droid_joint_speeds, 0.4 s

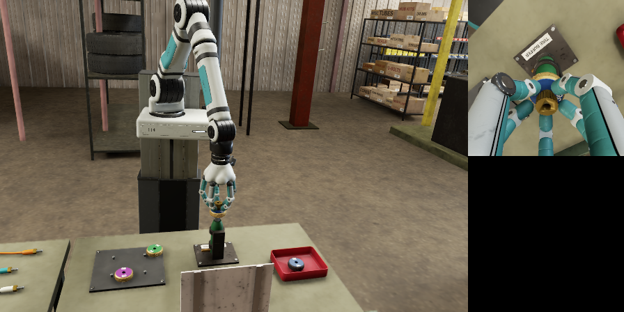R joints -26 31 118 0 30 20, 472 201 200, 1 0 -100, 99 11 1, 33, tips 0 -24 146, 23 -8 146, 14 20 147, -15 20 147, -24 -7 147. Torso joints 892. Base. Camera 1567 128 786, -93 10 -35, 8 99 6

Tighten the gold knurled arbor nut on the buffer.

[0.00, 0.00, 0.00, 0.00, 0.00, -1.94, 0.79, 0.000, 0.000, 0.000, 0.000, 0.000, 0.000, 0.000, 0.000, 0.000, 0.000, 0.000, 0.000, 0.000, 0.000, 0.000, 0.000, 0.000, 0.000, 0.000]
